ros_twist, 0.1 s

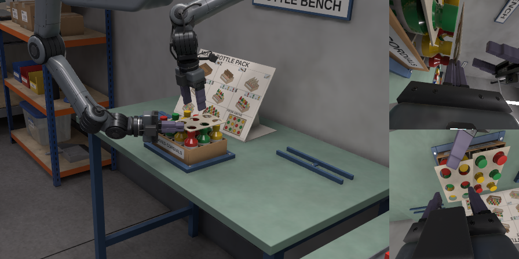R 242 -118 210, 19 -8 -98, 42 91 0, 66. L 201 -90 133, 50 -86 -1, 0 -1 100, 2. Base. Camera -1078 -790 704, 83 42 -37, 46 -89 3

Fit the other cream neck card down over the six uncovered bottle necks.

right_twist: {linear: {x: 0.000, y: 0.000, z: 0.000}, angular: {x: 0.00, y: 0.00, z: 0.00}}
right_gripper: {position: 0.066}
left_twist: {linear: {x: 0.000, y: 0.000, z: 0.000}, angular: {x: 0.00, y: 0.00, z: 0.00}}
left_gripper: {position: 0.000}
cmd_vel: {linear: {x: 0.000, y: 0.000}, angular: {z: 0.00}}
